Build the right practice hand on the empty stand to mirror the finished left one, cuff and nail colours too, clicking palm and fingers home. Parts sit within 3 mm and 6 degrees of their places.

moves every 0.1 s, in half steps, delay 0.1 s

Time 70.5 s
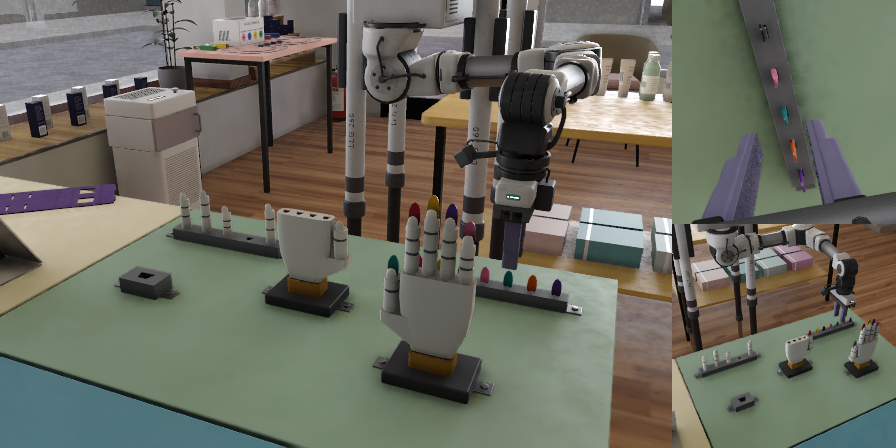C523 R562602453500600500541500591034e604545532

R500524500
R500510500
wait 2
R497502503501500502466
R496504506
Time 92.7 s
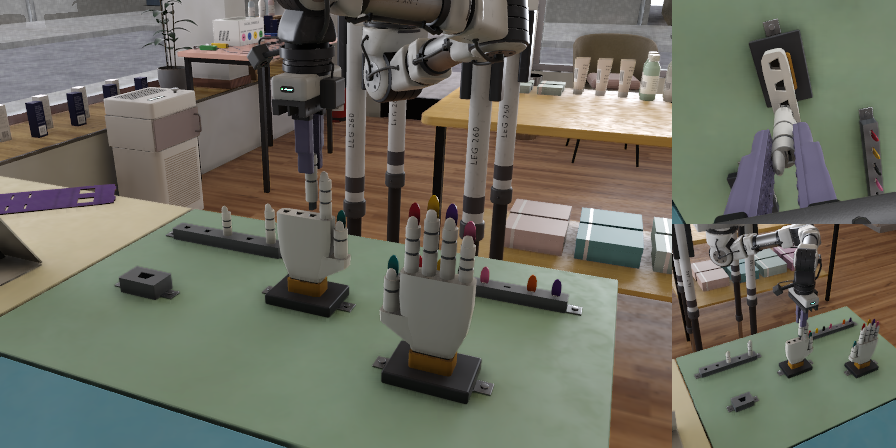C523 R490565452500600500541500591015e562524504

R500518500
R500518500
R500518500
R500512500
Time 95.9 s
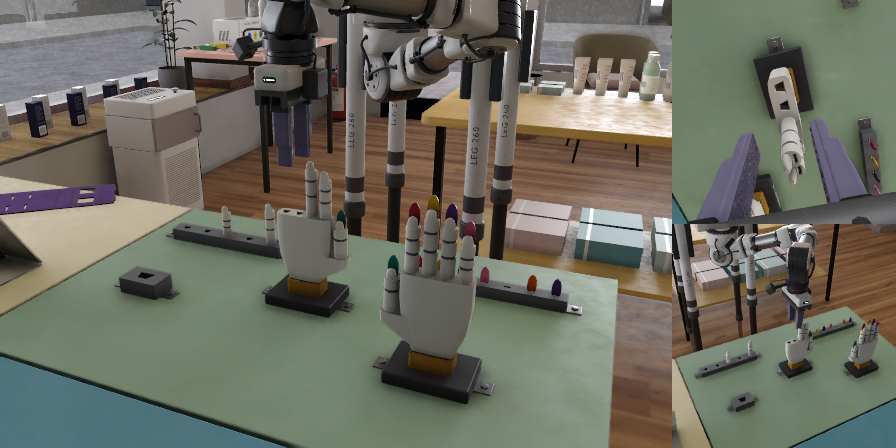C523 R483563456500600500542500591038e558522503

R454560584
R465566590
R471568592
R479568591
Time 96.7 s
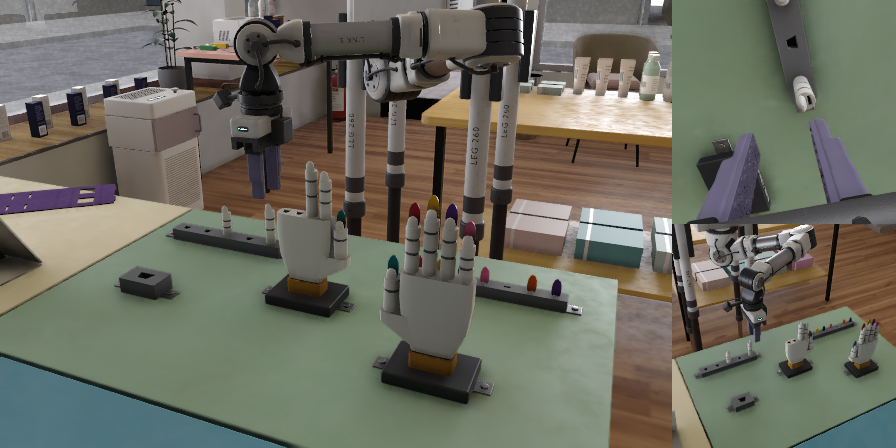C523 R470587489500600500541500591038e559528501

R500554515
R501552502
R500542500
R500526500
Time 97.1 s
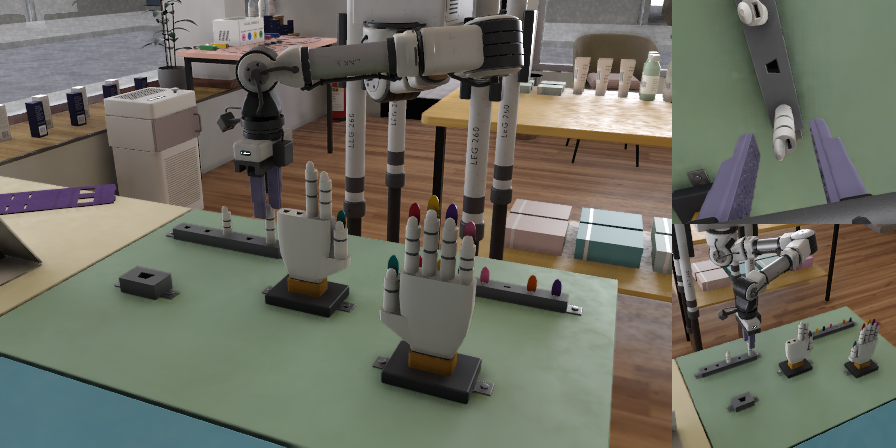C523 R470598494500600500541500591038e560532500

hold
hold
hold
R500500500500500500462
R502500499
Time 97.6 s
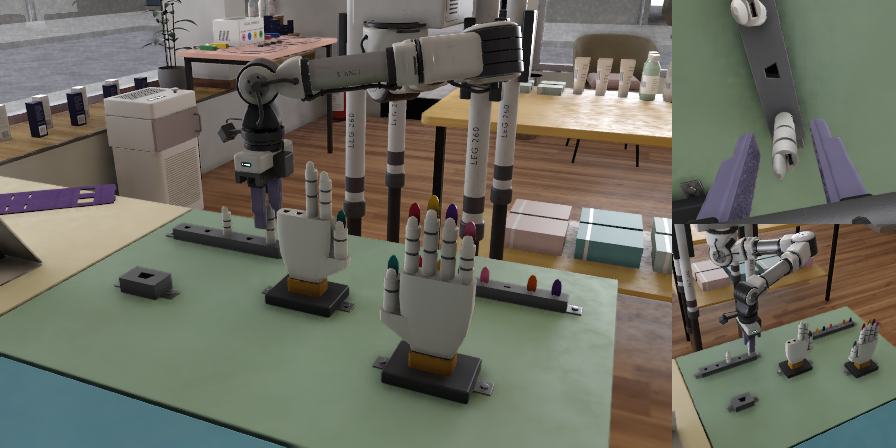C523 R470601494500600500541500591038e559534500

hold
hold
hold
hold
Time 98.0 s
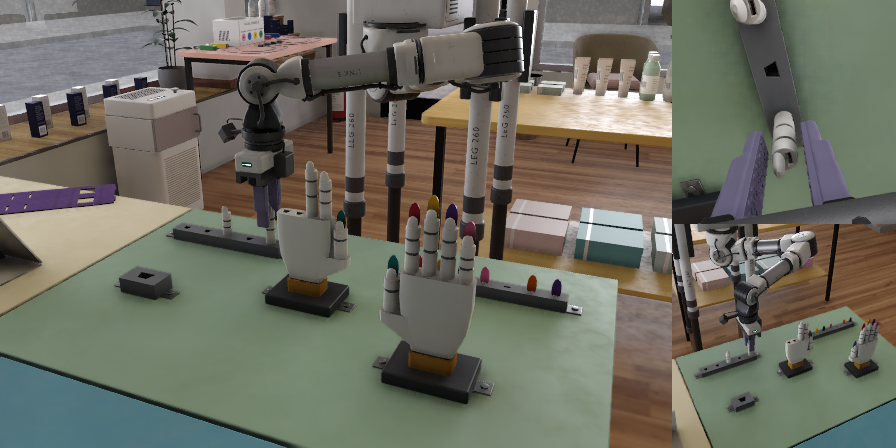C523 R470601494500600500541500591019e560534500

hold
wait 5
R500490500
R500476500
R501460493
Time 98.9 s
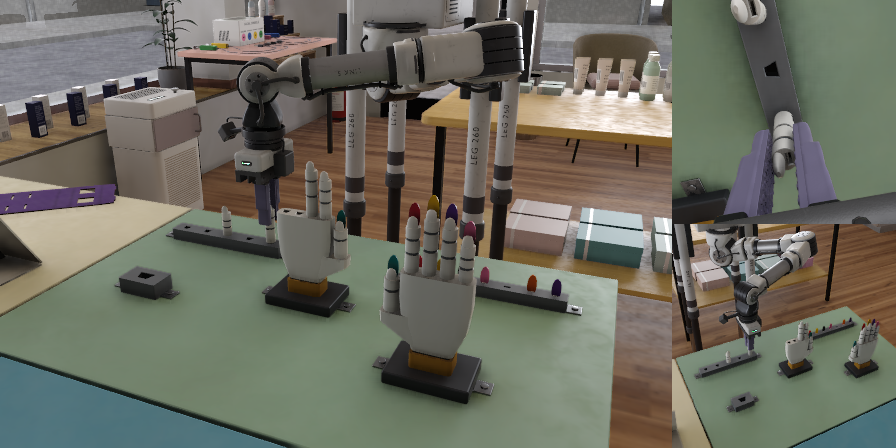C523 R470600494500600500541500591015e560534500

R507450480
R515440462
R520432444
R526428431
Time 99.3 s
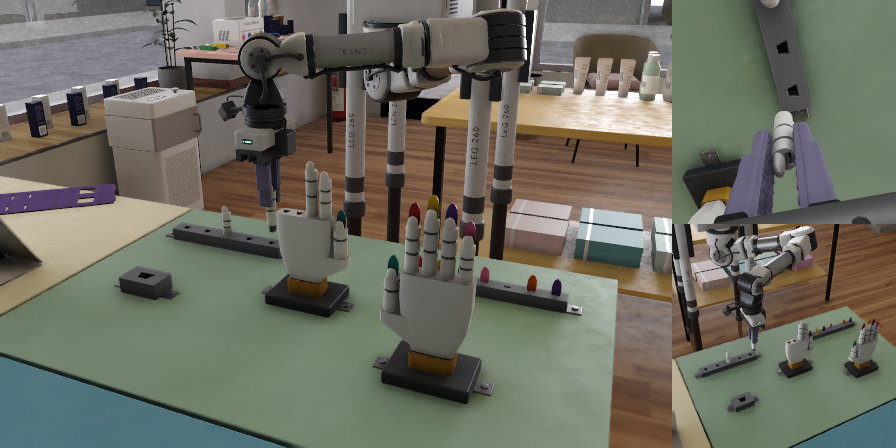C523 R472590489500600500541500591015e561530501

R530428425
R531430422
R530432421
R529438419
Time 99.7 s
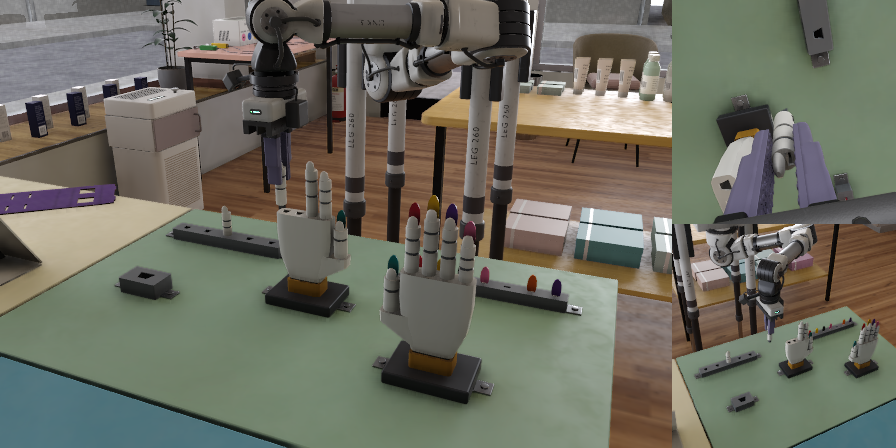C523 R478575474500600500541500591015e562525503

R529442419
R527454428
R523468439500500500500
R516492459
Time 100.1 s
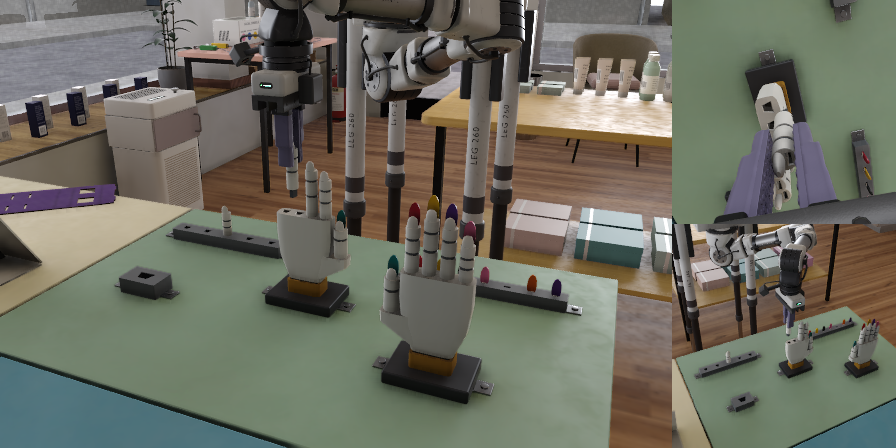C523 R483564458500600500541500591015e560523504

R509516479
R501524493
R499516498
hold
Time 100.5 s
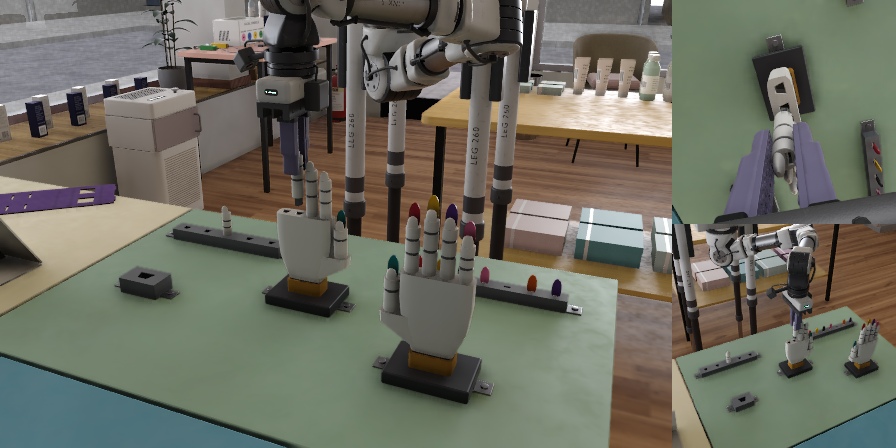C523 R485567454500600500541500591015e559524503

R501500502
hold
hold
hold
R500508500
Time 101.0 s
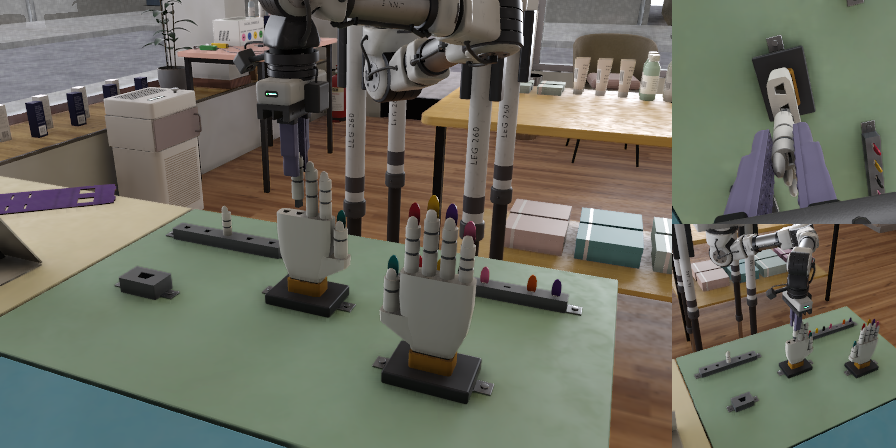C523 R485567454500600500541500591015e559524503

R503516501500502500500
R503522501
R502520499
R500518500
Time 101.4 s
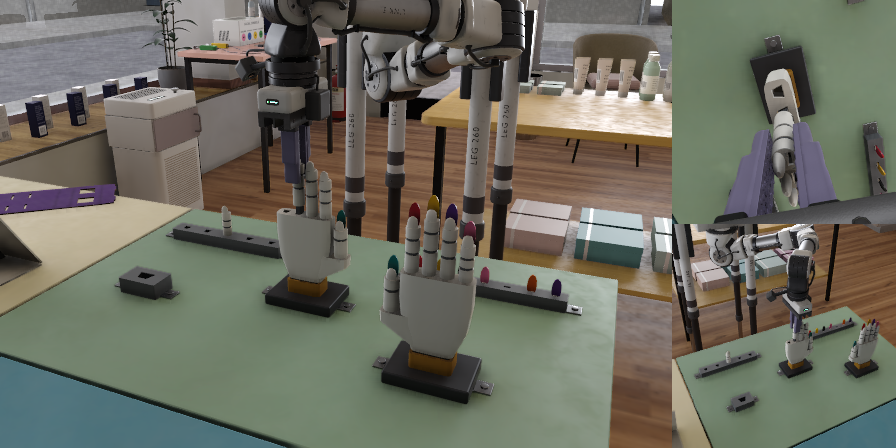C523 R485570454500600500542500591015e560525503

R500518500
hold
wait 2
R500510500
R500518500
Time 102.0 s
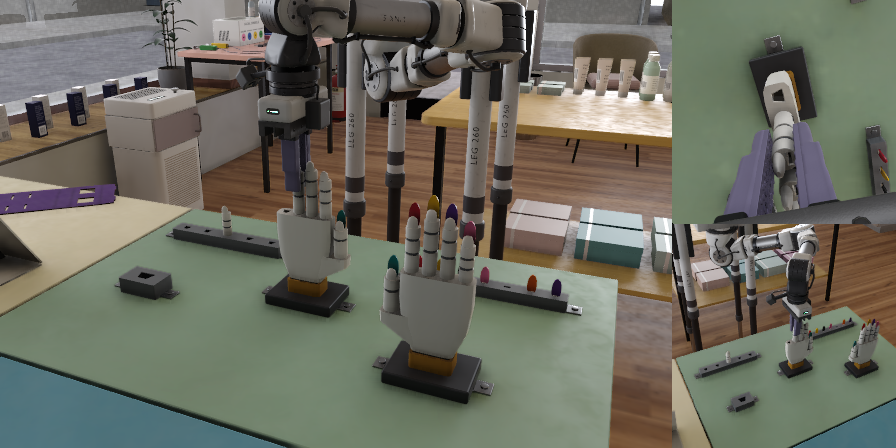C523 R485572454500600500542500591015e561527502

R500524500
R500532500
R500534500
R500538500
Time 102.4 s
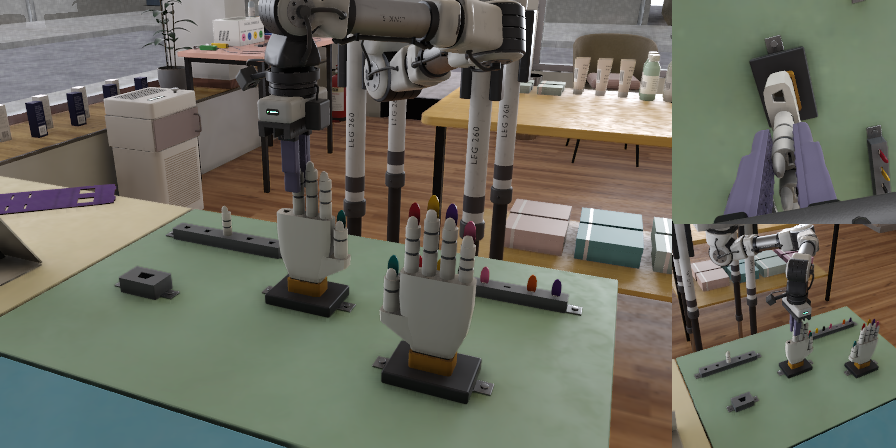C523 R485573454500600499542501591015e561527502

hold
R500536500
R500524500
R500512500
R500502500
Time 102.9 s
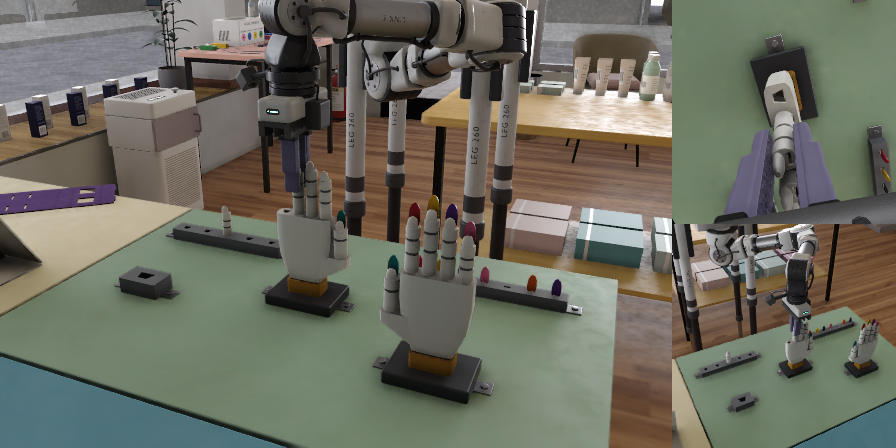C523 R485573454500600499542501591015e561527502

R500494500
hold
hold
R500496500502500499523
R500498500
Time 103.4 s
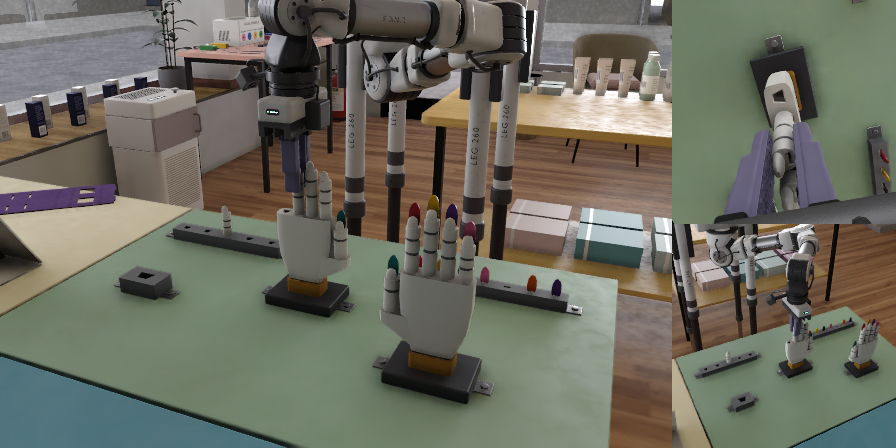C523 R485573454500600499542501591015e561527502

R500500500
R500496500
R498478501
R493454503
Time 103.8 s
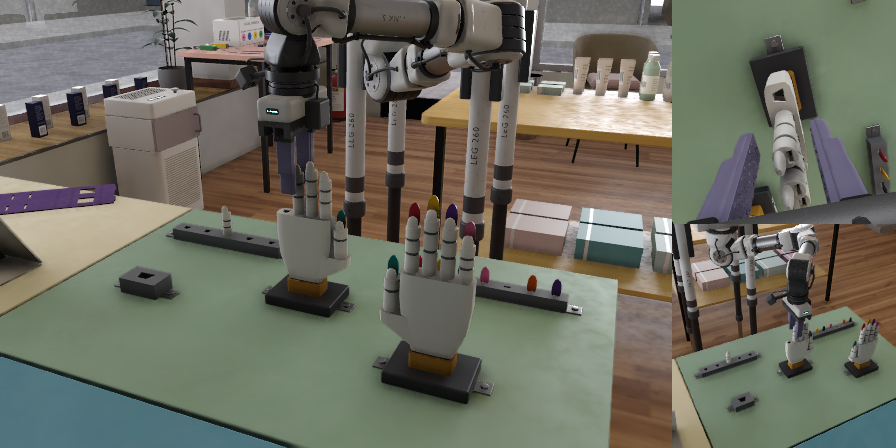C523 R485572454500600500542500591038e560527502

R478442509
R459448517
R438476534
R425506550
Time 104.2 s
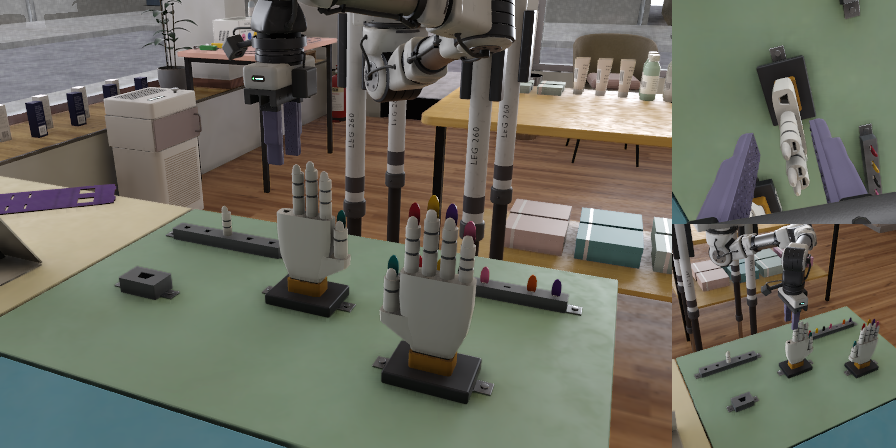C523 R480561457500600500542500591038e556522502

R423534566
R428550573
R438562580
R445566583e482508492
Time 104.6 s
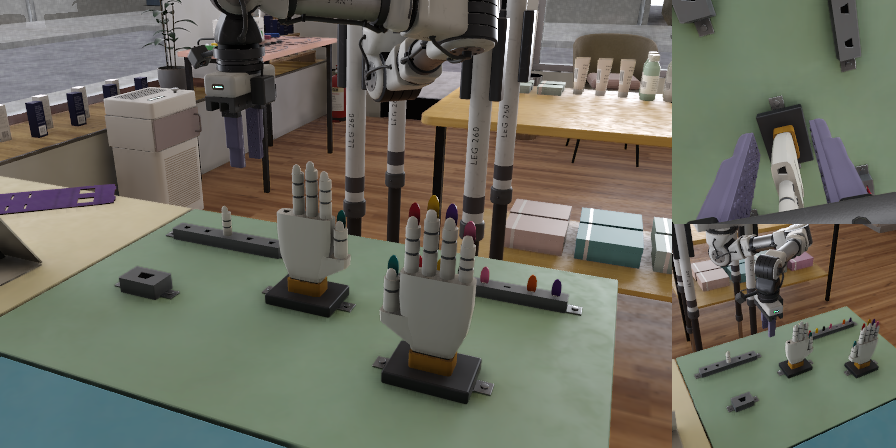C523 R465569470500600500542500591038e549522500

R451568587e484510492
R456568587
R463572589
R468572586498498501500
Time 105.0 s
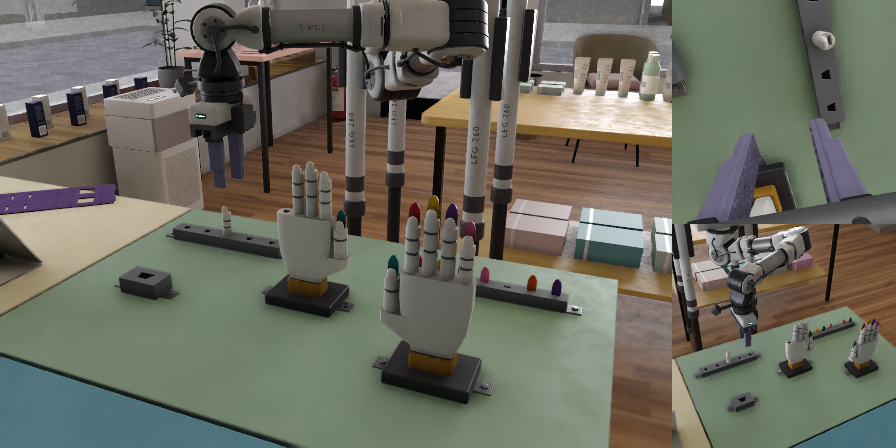C523 R455582487500600500542500591038e545525498

R475566577
R482560561
R491558536
R496556517
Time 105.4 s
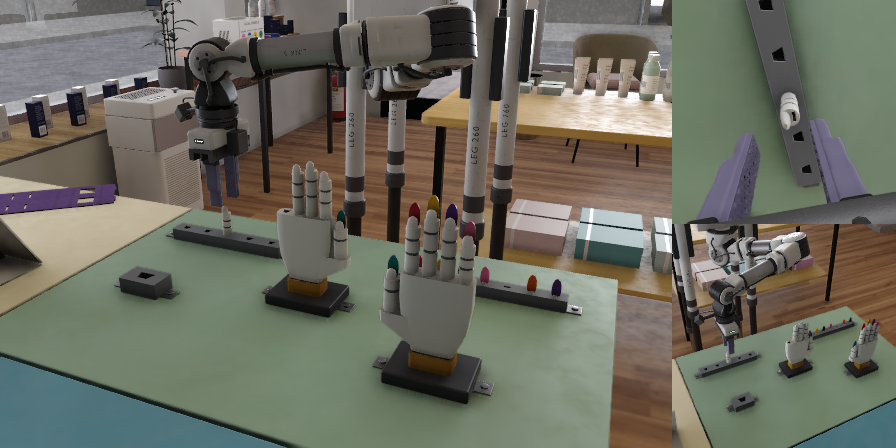C523 R451595502500600499541500591038e541528497

R499552503
R500544500
R500526500
hold
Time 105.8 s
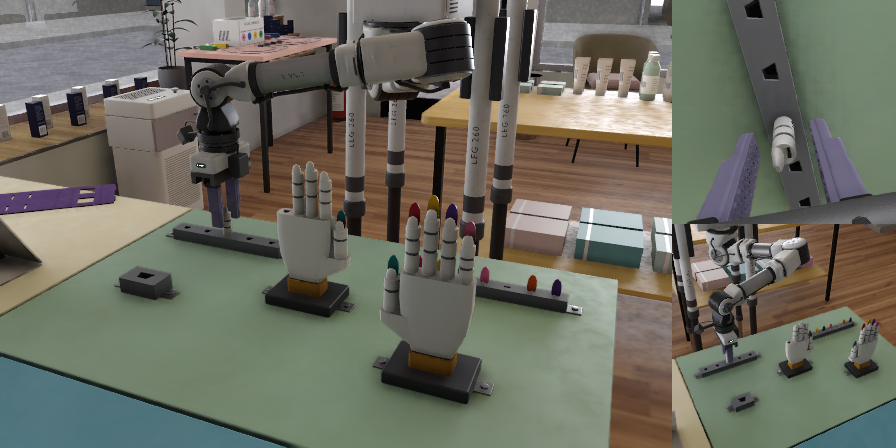C523 R451605503500600500541500591038e539533495

R500500500
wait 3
R499500498500500500462
hold
R499500498
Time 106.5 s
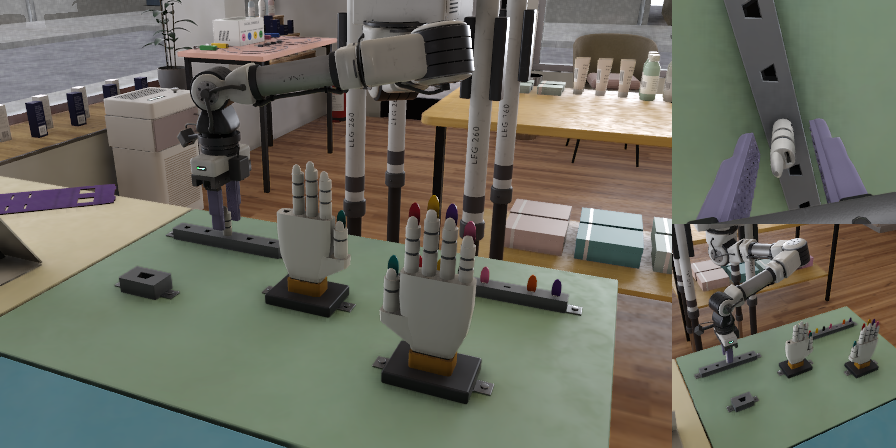C523 R451606503500600500541500591038e539533495

hold
hold
R500498500
R500482500
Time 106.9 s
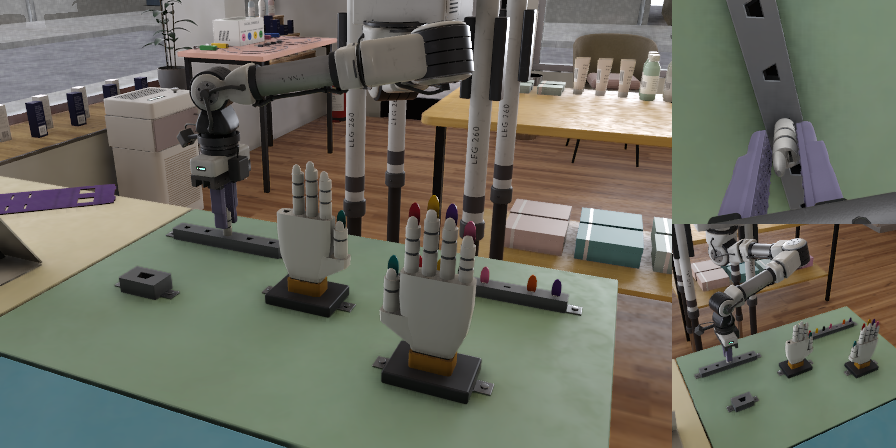C523 R450606502500600500541500591015e539533495

R503464497
R512448482
R525440462
R539434441
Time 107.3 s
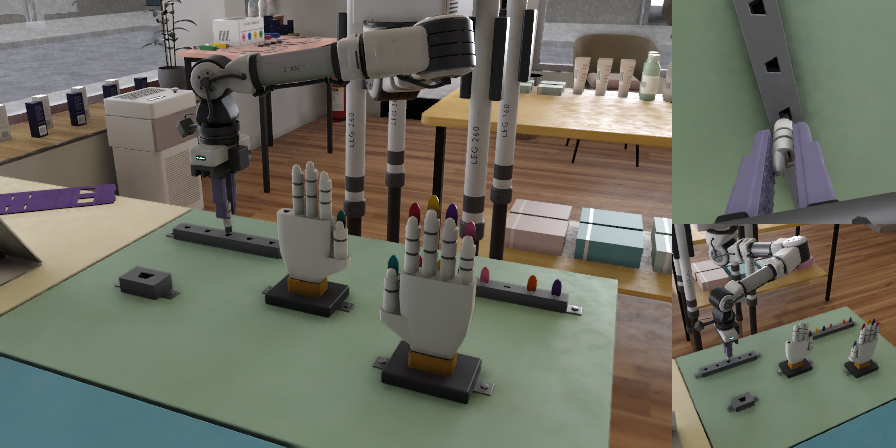C523 R451600501500600500541500591014e541530496

R550432426
R555432417
R556434414
R556436414500500500500
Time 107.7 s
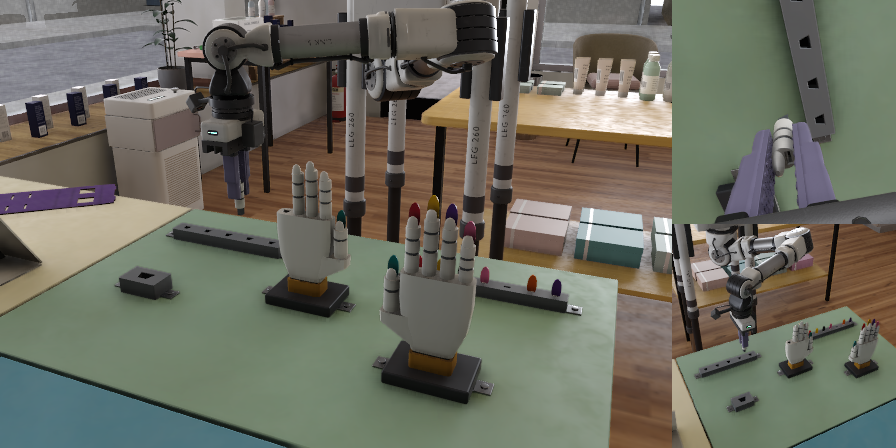C523 R460586487500600500541500591014e550526499

R558440414
R559442411
R559448411
R552460422
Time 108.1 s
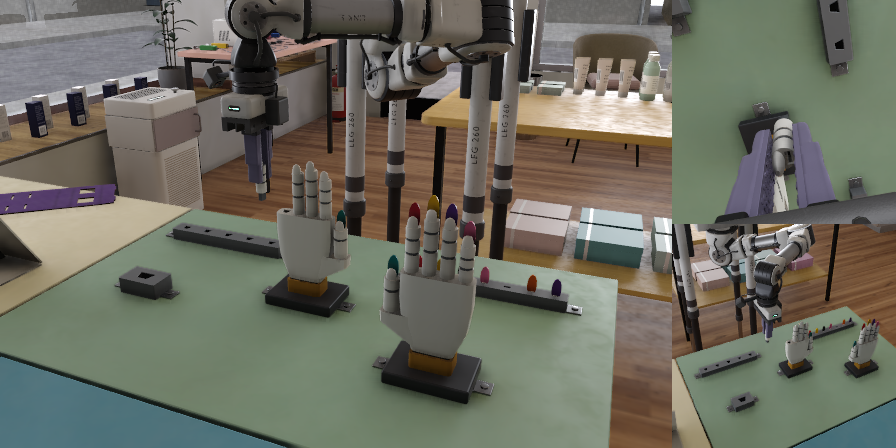C523 R472574470499600500541500591014e556523502

R541476438500500500500
R525502462
R512522482
R502524495
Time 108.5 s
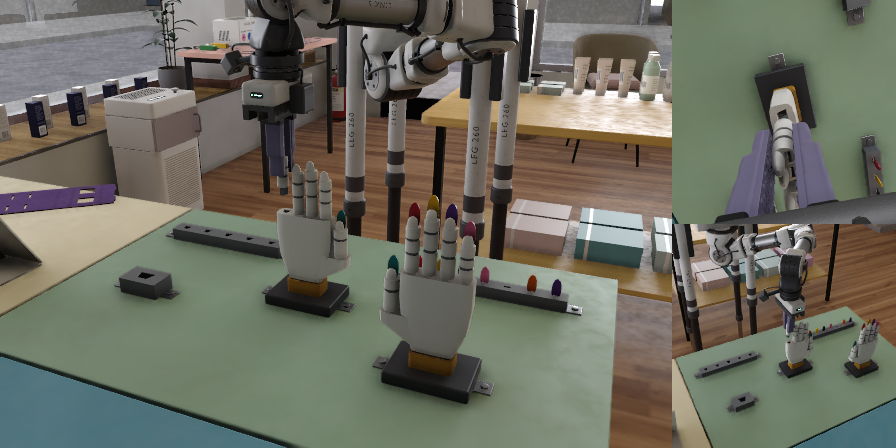C523 R480568457499600500541500591014e557523502

hold
hold
hold
R500508500
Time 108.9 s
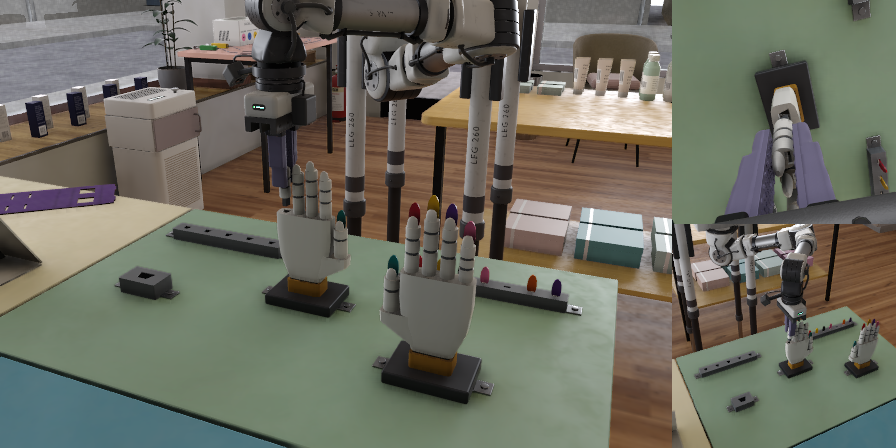C523 R481571456500600500541500591014e558525502

R500516500499502498500
R500520500
R498518501
R500518500
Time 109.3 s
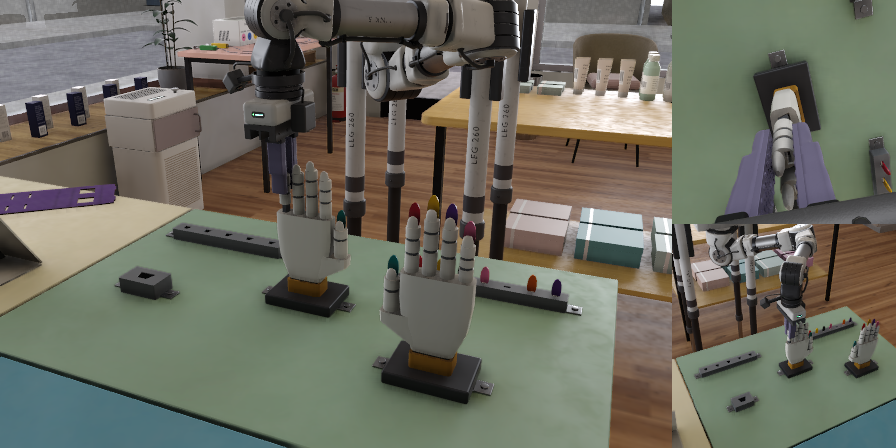C523 R481574456500600500542500591014e558526501

R500518500
hold
hold
R500510500
R500518500
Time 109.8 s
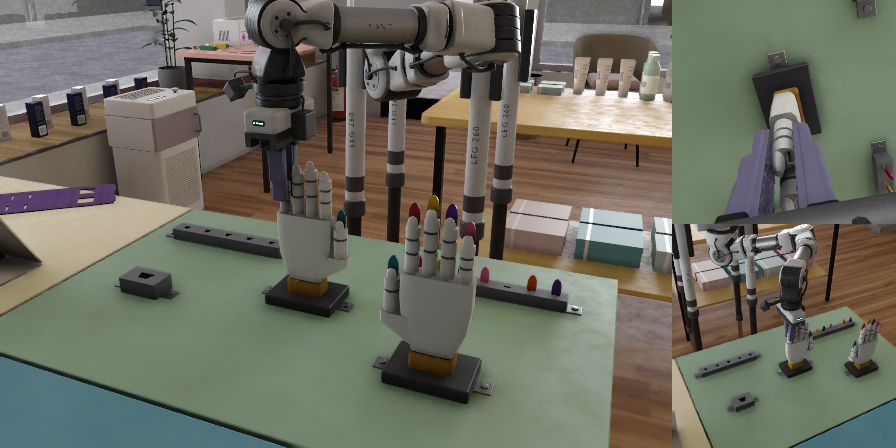C523 R481576456500600499542500591014e558527501

R500526500
R500532500
R499534498
R499538498
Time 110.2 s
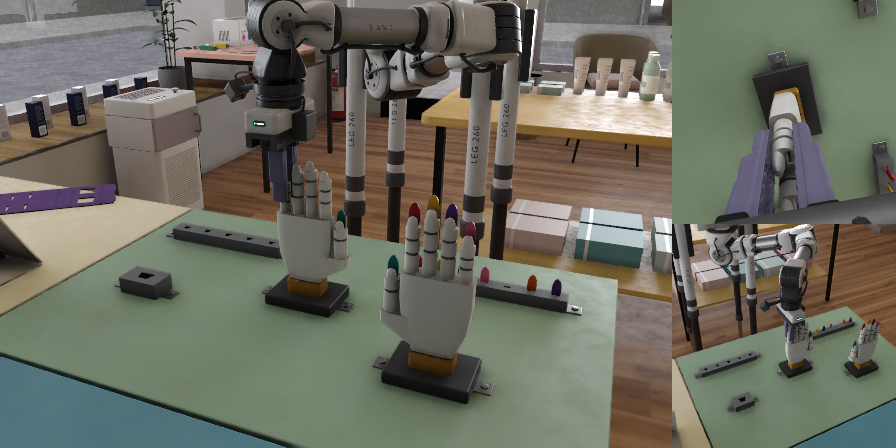C523 R481577456500600499542501591014e558527501

hold
R499536498
R499524498
R499512498
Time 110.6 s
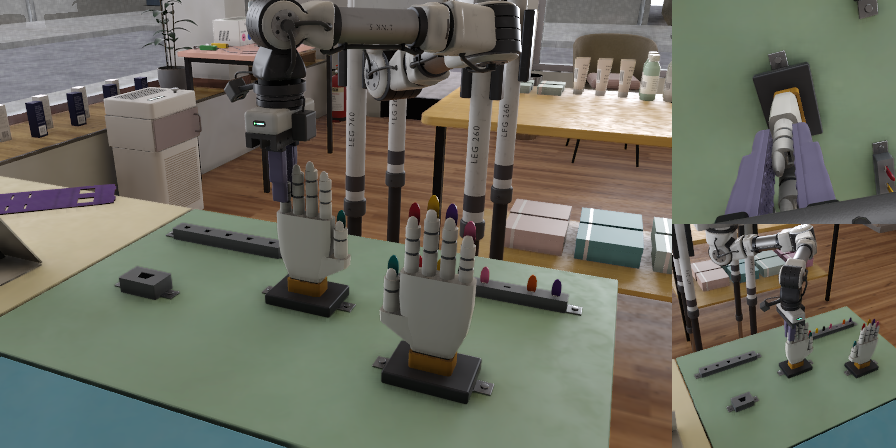C523 R481577456500600499542501591014e558527501

R499502498
R499494498
hold
R498492501
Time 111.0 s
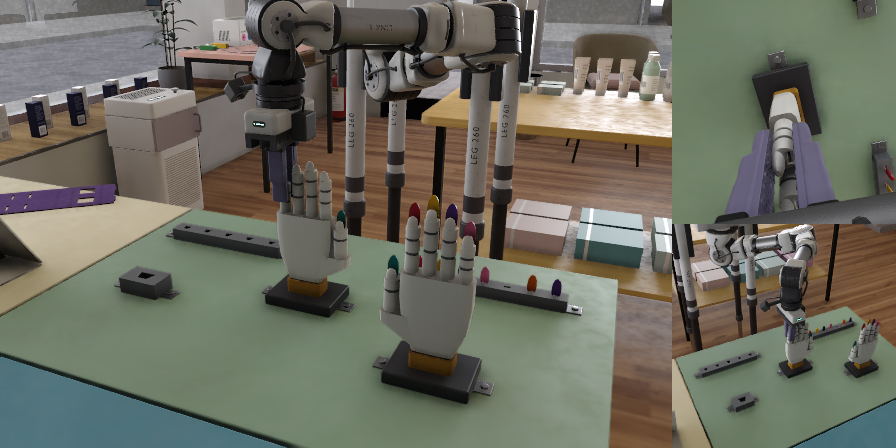C523 R481577456500600500542500591014e558527501

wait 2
R499496498500500500515
R499498498
R499500498
R499496498
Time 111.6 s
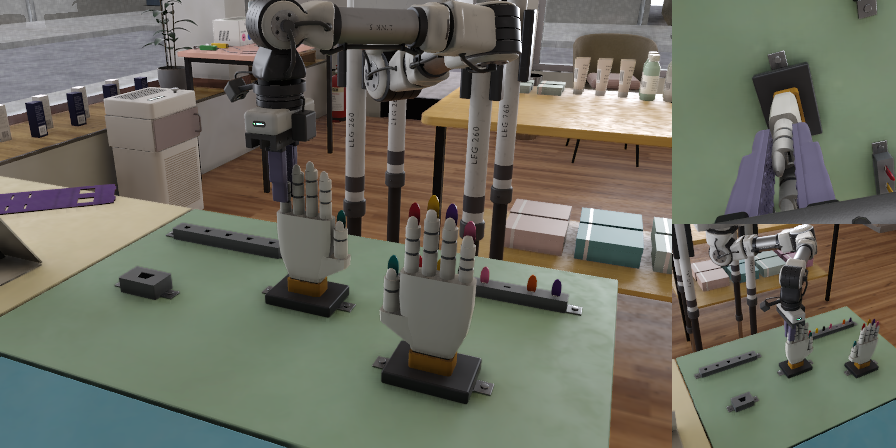C523 R481577456500600499542501591014e558527501

R499476498
R501450497
R503422490
R506404482
